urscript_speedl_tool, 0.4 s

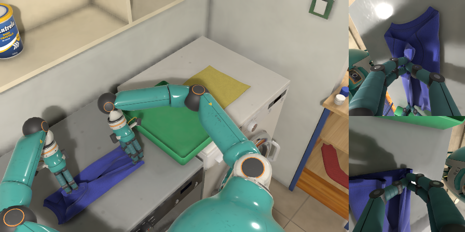R -151 967 715, 32 90 -30, 66 -43 -61, 0, tips 0 -5 143, 12 7 145, -12 6 145. L -347 943 582, 31 91 -29, -44 41 80, 0, tips 0 6 143, 12 -7 146, -12 -6 145. Base. Camera 1003, -1 72 69, 100 1 0

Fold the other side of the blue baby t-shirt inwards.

speedl(in_tool([0.001, -0.010, 0.005, -0.06, 0.01, 0.00]), a=5) # right
rq_move(254) # right
set_thumb([0.000, 0.000, 0.000]) # right
set_index([0.000, 0.000, 0.000]) # right
set_middle([0.000, 0.000, 0.000]) # right
speedl(in_tool([0.010, 0.031, 0.019, 0.05, -0.03, 0.09]), a=5) # left
rq_move(255) # left
set_thumb([0.000, 0.000, 0.000]) # left
set_index([0.000, 0.000, 0.000]) # left
set_middle([0.000, 0.000, 0.000]) # left
set_base([0.000, 0.000, 0.000])
